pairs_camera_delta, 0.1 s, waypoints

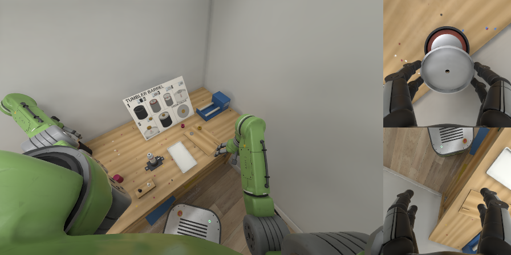R 196 148 633, 0 59 80, -92 -31 23, 126, tips 18 -74 147, 18 74 147, -18 74 147, -18 -74 147. L -688 62 711, 0 60 80, -99 -12 9, 99, tips 18 58 147, 18 -57 148, -18 -56 147, -18 57 147. Base. Camera 765, 0 -60 -80

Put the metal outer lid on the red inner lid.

R: position x=+0 y=+0 z=+0 rotation rx=+0.0 ry=+0.1 rz=+0.1 | L: position x=-1 y=+11 z=-7 rotation rx=+0.1 ry=-0.6 rz=-0.6 grip=-16 thumb thumb_x=+1 thumb_y=-6 thumb_z=+1 index index_x=+0 index_y=+9 index_z=+1 middle middle_x=+0 middle_y=+12 middle_z=+1 ring ring_x=+0 ring_y=-10 ring_z=+1 | base forward=+0 left=+0 turn_left=+0.0
